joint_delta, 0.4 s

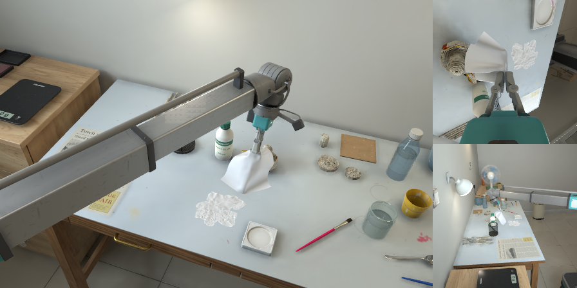R joints 30 269 269 -9 -111 -114, 857 -499 127, -39 5 -92, -91 12 39, 2. Torso joints 557. Camera 90 -616 843, 71 21 -68, 32 -95 3

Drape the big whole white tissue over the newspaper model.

R499502502512520504503
